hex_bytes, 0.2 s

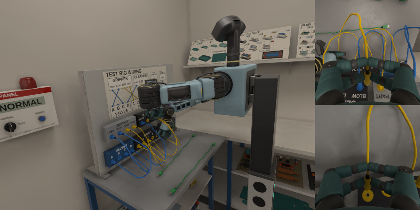R 1 541 1166, -23 97 -7, -58 -19 -79, 0, tips 19 -5 106, 19 6 106, -19 11 107, -19 -11 107. L -43 333 988, 0 100 0, -60 0 -80, 0, tips 19 5 106, 19 -5 106, -19 -11 107, -19 11 107. Base. Camera 602, -2 23 97, 100 8 0

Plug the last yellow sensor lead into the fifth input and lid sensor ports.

7F38077FF800800800FFF800800800800800800800800800800800800800800800800800800FFF8008008008008008008008008008007EF7FE800800800
